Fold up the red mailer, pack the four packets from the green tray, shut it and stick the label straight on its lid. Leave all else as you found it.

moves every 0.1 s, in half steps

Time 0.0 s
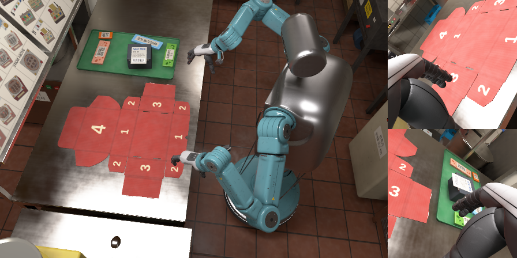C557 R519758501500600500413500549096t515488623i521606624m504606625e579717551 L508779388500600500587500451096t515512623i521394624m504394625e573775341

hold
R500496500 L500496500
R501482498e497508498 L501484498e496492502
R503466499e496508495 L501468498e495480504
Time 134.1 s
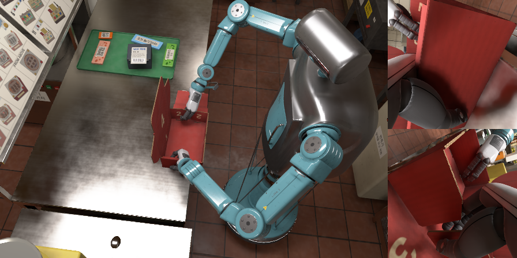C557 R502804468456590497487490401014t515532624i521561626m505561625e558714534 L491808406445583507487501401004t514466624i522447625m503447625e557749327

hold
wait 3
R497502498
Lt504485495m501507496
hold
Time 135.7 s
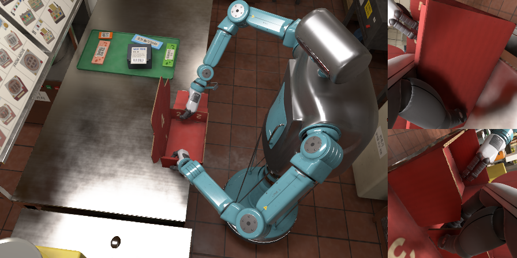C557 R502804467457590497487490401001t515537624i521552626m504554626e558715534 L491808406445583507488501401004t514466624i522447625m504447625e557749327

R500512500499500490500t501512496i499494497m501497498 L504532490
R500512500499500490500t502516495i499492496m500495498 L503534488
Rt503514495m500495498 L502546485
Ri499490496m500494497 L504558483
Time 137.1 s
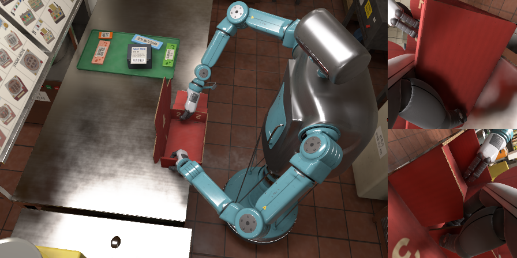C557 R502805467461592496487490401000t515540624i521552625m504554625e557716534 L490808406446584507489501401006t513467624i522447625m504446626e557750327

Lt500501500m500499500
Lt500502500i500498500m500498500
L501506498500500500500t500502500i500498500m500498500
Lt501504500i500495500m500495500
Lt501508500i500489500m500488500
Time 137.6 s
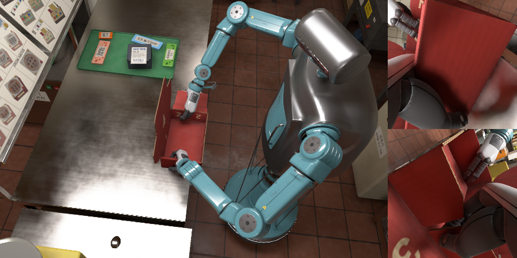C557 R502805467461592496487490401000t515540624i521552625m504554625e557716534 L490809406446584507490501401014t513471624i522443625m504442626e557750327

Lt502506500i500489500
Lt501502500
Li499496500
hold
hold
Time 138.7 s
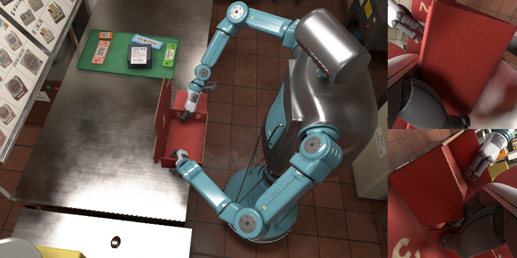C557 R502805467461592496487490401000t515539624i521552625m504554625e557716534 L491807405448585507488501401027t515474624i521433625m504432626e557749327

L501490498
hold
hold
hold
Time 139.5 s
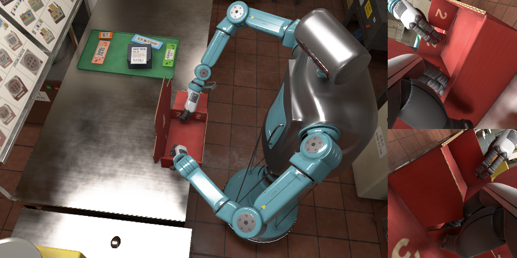C557 R502805467461592496487490401001t514538624i521553625m504555625e557715534 L491797406460591507488503401046t515483624i521422626m504422625e554745326

R503458502495500497500t500499500i500502500m500502500 L507410530496502465500t500504500i500497500
R508424505494498491500t500498500i500503500m500503500e515452524 L511432554495502471500
R512410510492500490500t500492500i500509500m500507500e525450532 L512472574495500482500
R518418521492502490500t500487500i500515500m500513500e539464544 L509512582494500494500
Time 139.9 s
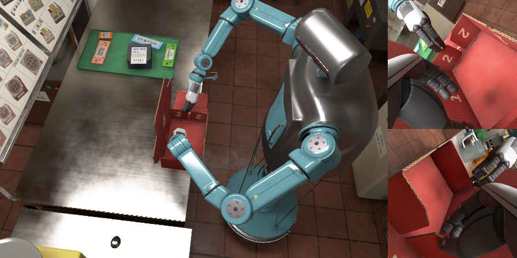C557 R504790469466594491486486402011t514533624i521558625m504560625e561708538 L494786418476597504488502401050t515486624i521421625m504421625e544739335

R531452555486506489500t501482500i500519500m500514500e568504565 L500562559
R546486588480512487500t501481500i500519500m500515500e599538580 L490592527
R555504606475514487500t501483500i500517500m500517500e614552575 L491600506
R558508610474514486500e622554561 L494588501
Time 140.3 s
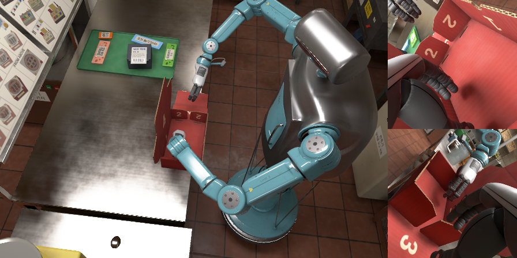C557 R514786487474594480476473407052t515513624i521581625m504579625e579712553 L493804424476597504487501401050t515486624i521421625m504421625e544746344

R555508611475516487500e614546544 L496568500
R557510612475516487500t500498500e601530531 L498550499
R558508610475516487500e586516522 L501528498
R550508603477514488500e567506514 Li500497501
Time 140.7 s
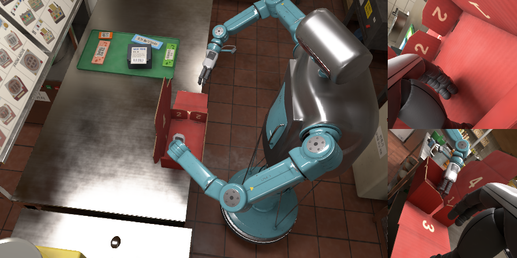C557 R527787510479592466462460416060t515509624i521584625m504584625e601719561 L493810424475597505487502401050t514486624i520423625m504421625e545749347

R527506565487508491500 L499528494
R507504523495504497500 Li501496501
Lt501498501i501495501
R496502500 Li501494502
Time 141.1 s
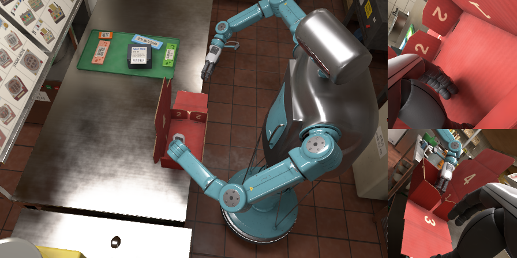C557 R530788515480590462459457419060t515509624i521584625m504584625e606719561 L493810424476597505487502401050t515487624i521423625m504421625e545749347

Lt501498501
Li501493502
R496502500 Lt501498500i501492501
R494504501
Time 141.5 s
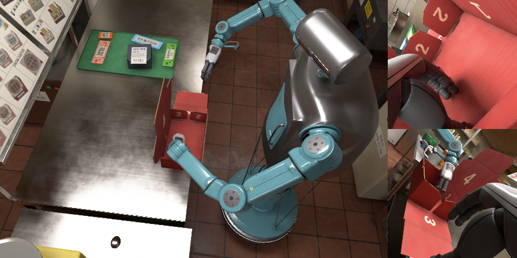C557 R530788515480590462459457419060t515509624i521584625m504584625e606719561 L493809424476597505487502401049t515486625i521424626m504421625e545749347

Li501491500
Li501491500
Li501491500
Li501491501
Lt501499500i501491501
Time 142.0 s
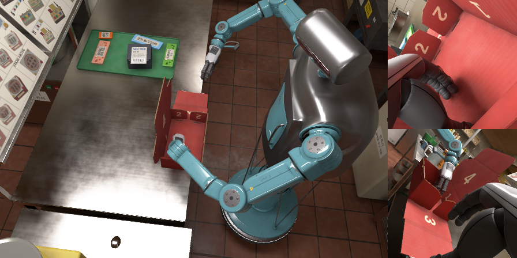C557 R530788515480590462459457419060t515509624i521584625m504584625e606719561 L492810424476597505487502401049t515485624i521422625m504421625e545749347

R501514503497502501500 Li501490501
R507536504494504501500
R512552508493506503500
R513558509492508505500 Li501489501
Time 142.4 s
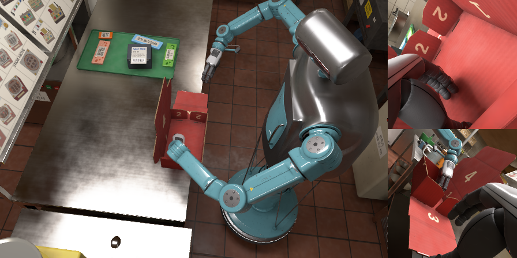C557 R531794516478589460458454422060t515509624i521584625m504584625e606722561 L492810424476597505487502401049t515485624i521422625m504421625e545749347

R517564511492510505500 Lt501500500
R520576513491512506500
R525588513488514507500
R524602511488514507500e533600452 Li501488501
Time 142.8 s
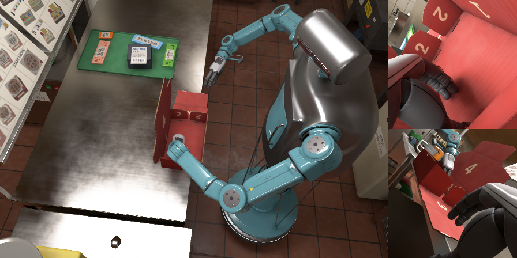C557 R536809518471585456454447429060t515509624i521584625m504584625e612737556 L492809424476597506487502401049t515485624i521422625m504421625e545749347

R517612506491512506500e519612434
R505616496495510504500e496610421
R492608483e469594414 Lt501501501i501488500
R483572460e476564433 Li501487500
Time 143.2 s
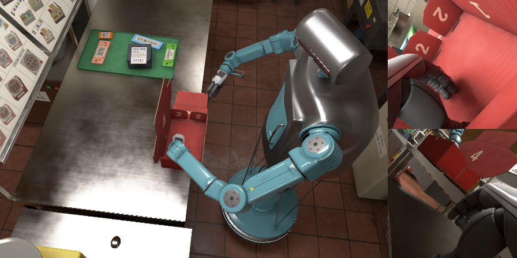C557 R537832517464581454452442435060t515509624i521584625m504584625e612760540 L492809424476597506487503401049t515485624i521422626m504421625e545749347

R478524441501500498500e503534462
R481474455e531502500
R489434481501500498500
R492414495501496498500 Li500492500
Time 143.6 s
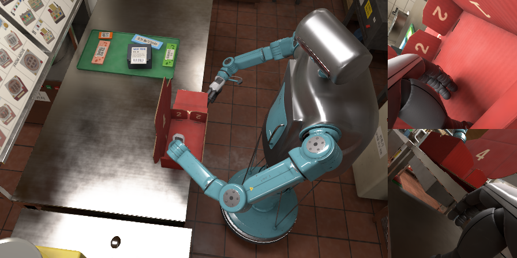C557 R535829508465582454451442434060t515509624i521584625m504584625e616762539 L492809424475597505488502401051t515485625i521418626m504421625e545749347

R488412492498490499500 Lt500502500
R475416487499484502500 Li501493500
R461420482501480506500
R449432479503478507500e452478517 Li501495500
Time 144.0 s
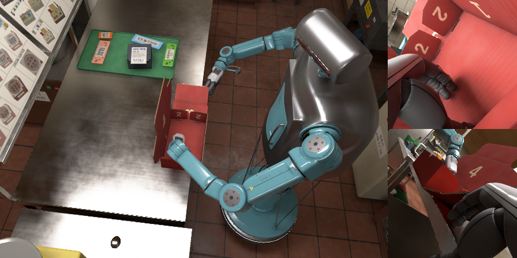C557 R530810505469582452459442429060t515509624i521584625m504584625e615754546 L492810424475597505487502401053t515486624i521416625m504421625e545749347

R439442480505478508500 Lt501499500i500498500
R425454483504480509500 Lt501494499i500504500m500502499
R417466485504480509500m500501500 Lt501489499i500508500m500503499
R416470482502482511500 Lt501486499i500509500m500504499
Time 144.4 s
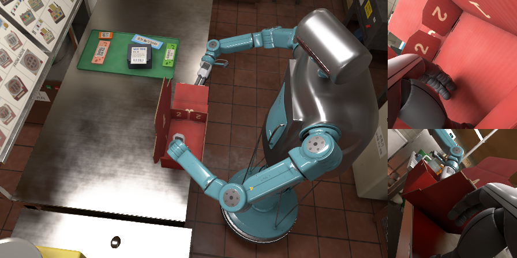C557 R516800501471581449474442422060t515509624i521584625m504584625e599753544 L493810425475597505487502401052t515486624i521416625m504422625e545749347

R422468477502482511500 Lt501487499
R439464461500486507500 Lt502491499m500501500
R456458443498488503500 Lt502498500i500507500m500499500
R469460433493492503500e469496482 Lt502501500i500505500m500498500
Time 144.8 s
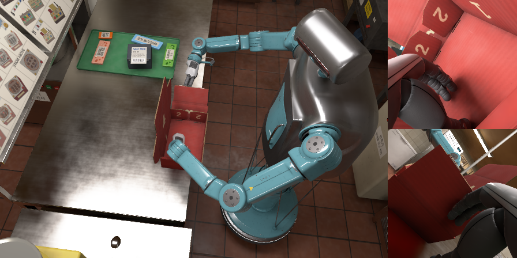C557 R504792493472579446487441420060t515509624i521584625m504584625e585753538 L493810425476597506487503401043t513478623i521418625m504425624e545750347

R472468428492494505500e474500481 Lt502503501m500497501
R478482427491496504500 Lt502504501i501504501
R479494425489498502500 Lt502504501i501503501
R483508430494500501500 Lt502505501
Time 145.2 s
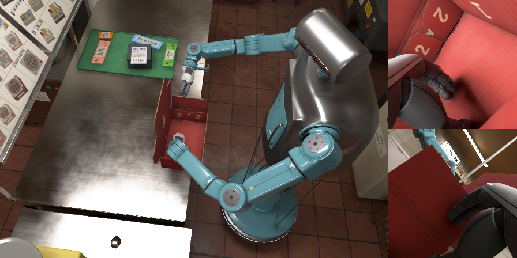C557 R499787478472575440491435424060t515509624i521583625m504585625e580755532 L493810425476597506487503401044t514479624i521419625m504422625e545749348

R485520434503502499500 Li500502500
R489526439519502500500
R493528444538504500500i500504500 Lm500499500
R496526455550504499500e478466517
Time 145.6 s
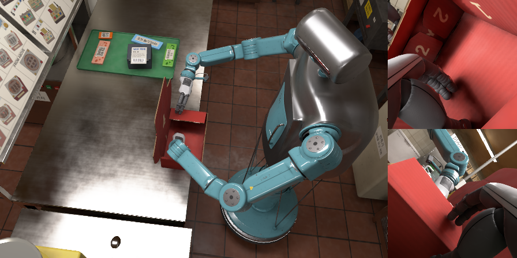C557 R498791465471582450490446417060t515509624i521584625m504585625e577756529 L493810425476597506487503401044t513480624i520419625m504422625e545749348

R496524469557502496500 Lt502505501
R496524481559500493500 Li501501501
R495528485558500492500
R494520491541502495500
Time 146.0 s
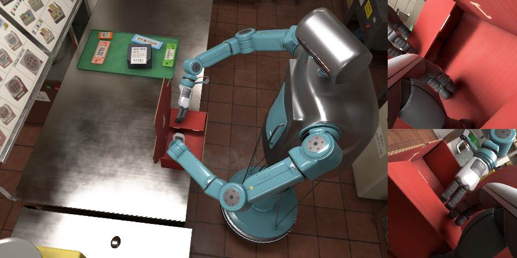C557 R498796461474596488489484402061t515509624i521586625m504585625e568746530 L493810425476597506487503401045t514479624i521419625m504421625e545749348

R495510497520502498500
R496506502506500499500i501499500
hold
R497504501
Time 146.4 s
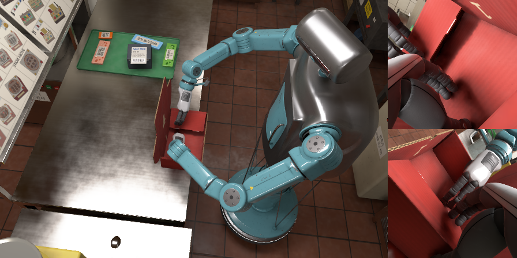C557 R497797461475597496488493401061t515509624i521586625m504585625e566744529 L493810425476597506487503401045t514479624i521419625m504421625e545749348

Rt500504500i500499500m500496500 Li500501500
R498510503503500499500t500505500m500495500
R497516505506500499500t500505500m500495500
R495520504508500498500t500505500m500501500
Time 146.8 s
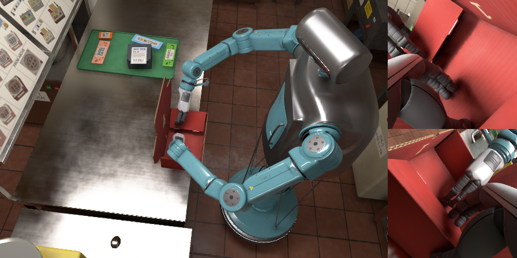C557 R497799462475597497488494401056t515513624i521586625m504583625e566745528 L493810425476597506487503401045t513479624i520419625m504421625e545749348

R496518502508500498500t500504500i500495501m500499500
R496518502507502500500t500505500i500495500m500499500
R495516504506502499500t500505500i500494500m500496500
R496512502i500495500
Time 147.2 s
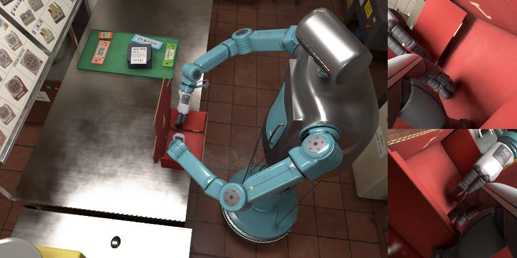C557 R497802463475597502487499401049t515518624i521582625m504581625e566745527 L493810425476597506487503401045t513479624i520419625m504421625e545749348

Rt500504500i500495500m500496500
Rt500504500i500495500m500496500
Rt500505499
Rt500506499i500495500m500497500
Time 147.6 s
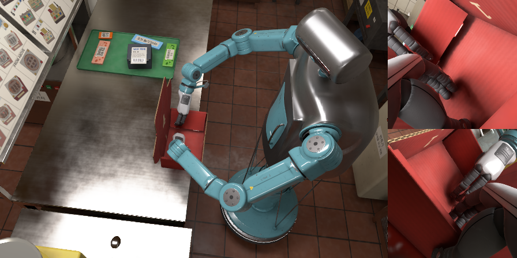C557 R497802463476597503487500401044t515519624i521579625m504577625e566745527 L493810425476597506487503401045t513479624i520419625m504421625e545749348

Rt500507499i499494500m500497500
R496504500t501508499i499494499m500496499
R494512501504500500500t501510498i499493499
R496522502507500500500t501511498i500493499m500496499
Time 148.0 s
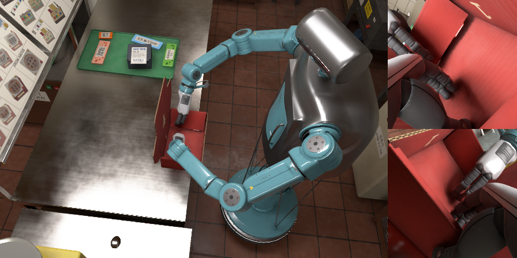C557 R497803463475597504487501401039t515521624i521576625m504574625e565745527 L493810425475597506487503401045t513479624i520419625m504421625e545749348

R496528502508500498500t501512498i500493499
R497528501509500496500t501512498i500494499m500497499
R497522501508498498500t501512498i500494500m500496500
R499514502506498499500t501512498i500495500
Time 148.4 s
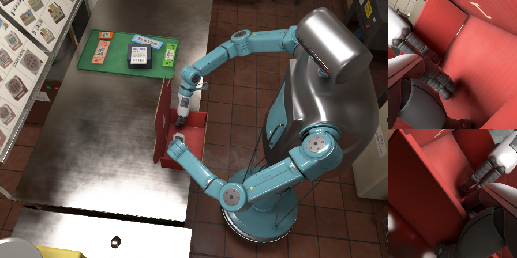C557 R497807465476597510487507401028t515527623i521569624m504570624e564745525 L493810425476597506487503401045t513479624i520419625m504421625e545749348

R499508502503500499500t502513497i500495499m500496500
R498510503503500499500t502514496i500492498m500496499
R498510506498500499500t502515496i500491498m500495499
R499510509494500498500t502516496i500490498m500494499
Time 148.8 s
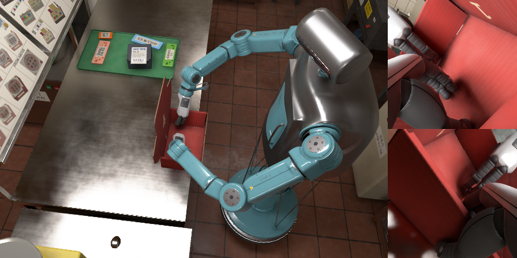C557 R497807465476597510488508401025t515529623i521570624m504569625e565745525 L493810425475597506487503401045t513479624i520419625m504421625e545749348

R499510509487500501500t502516496i500489498
R501510510482500503500t502516496i500488498m500493498
R500510512478500500500
R499510513478500500500t503516495i499486497m500491497
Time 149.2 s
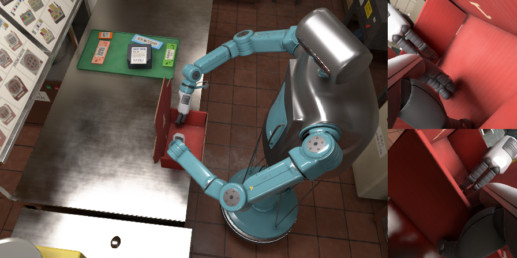C557 R497807466475597498488495401022t515533623i521570625m504569625e568748528 L493810425475597506487503401045t513479624i520419625m504421625e545749348

R499510513477500502500t503516495i499485496
R499508513476500504500t503517495i499482495m500487496
R500506512477500502500
R498506511477500502500t504515495i500483494m501487495
